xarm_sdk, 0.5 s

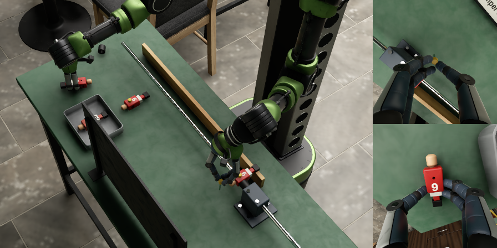R 675 -258 27, 0 0 -100, 39 92 0, 25, tips 0 -21 145, 12 22 147, -12 20 146. L 488 381 136, 26 23 -94, 66 -75 0, 2, tips 0 10 146, 12 -12 147, -12 -5 145. Base. Camera 997 987 1530, -31 -48 -82, -85 53 1
right.set_servo_cartesian([674.7, -258.0, 26.6, -179.9, 0.3, 156.9])
right.set_gripper_position(169)
right.move_thumb(0.0, -21.2, 144.6)
right.move_index(11.5, 22.4, 146.6)
right.move_middle(-11.5, 19.7, 146.3)
left.set_servo_cartesian([487.5, 380.5, 135.8, -179.8, -20.0, 40.9])
left.set_gripper_position(10)
left.move_thumb(0.0, 10.1, 146.0)
left.move_index(11.5, -12.4, 147.5)
left.move_middle(-11.5, -4.7, 145.2)
base.move(0.0, 0.0, 0.0)

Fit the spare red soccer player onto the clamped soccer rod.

right.set_servo_cartesian([674.7, -258.3, 61.3, -180.0, 0.3, 157.0])
right.set_gripper_position(71)
right.move_thumb(0.0, -8.9, 140.9)
right.move_index(11.5, 10.1, 143.2)
right.move_middle(-11.5, 10.1, 143.5)
left.set_servo_cartesian([487.3, 381.1, 135.1, -179.8, -20.0, 41.0])
left.set_gripper_position(0)
left.move_thumb(0.0, 6.1, 144.4)
left.move_index(11.5, -3.9, 144.5)
left.move_middle(-11.5, -4.3, 145.2)
base.move(0.2, 0.0, 0.0)
